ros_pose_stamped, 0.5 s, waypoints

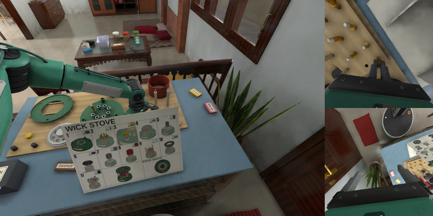R 390 -427 543, 0 0 -100, 0 100 0, 110. L 600 112 70, 1 0 -100, -83 57 -1, 10. Base. Head 0 47. Camera 135 -2 676, 68 0 -73, 0 -100 0
right_pose: {position: {x: 0.3899, y: -0.4273, z: 0.5427}, orientation: {x: 0.000, y: -1.000, z: -0.001, w: 0.001}}
right_gripper: {position: 0.1100}
left_pose: {position: {x: 0.6003, y: 0.1124, z: 0.0695}, orientation: {x: -0.466, y: 0.885, z: -0.002, w: 0.004}}
left_gripper: {position: 0.0104}
base: {forward: 0.0000, left: 0.0000, turn_left: 0.000}
head: {pan: 0.000, tilt: 0.819}

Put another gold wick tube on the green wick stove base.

right_pose: {position: {x: 0.3897, y: -0.4274, z: 0.5428}, orientation: {x: 0.000, y: -1.000, z: 0.000, w: 0.001}}
left_pose: {position: {x: 0.6019, y: 0.1194, z: 0.1643}, orientation: {x: -0.451, y: 0.893, z: -0.003, w: 0.005}}
left_gripper: {position: 0.0000}
head: {pan: -0.002, tilt: 0.818}
